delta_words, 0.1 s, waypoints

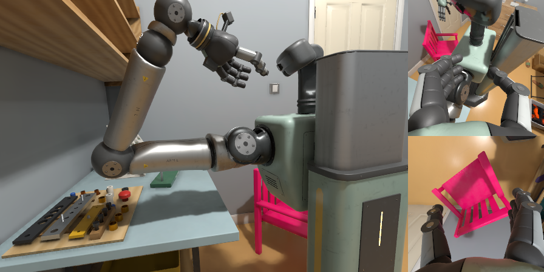R 626 204 1187, 0 100 0, -96 0 -27, 126, tips 0 -75 145, 23 74 147, 0 74 147, -23 74 147. L 127 -70 545, 77 49 41, 50 -5 -87, 50, tips 0 35 145, 23 -33 147, 0 -33 147, -23 -33 147. Base. Camera 338, -1 15 99, 100 6 0

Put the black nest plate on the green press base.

R right 1 tipaway 0 L right 8 down 6 near 56 tipaway 10 cw 7 tipleft 7 close 1t500500500i500500500m500500500r500500500 B500500500
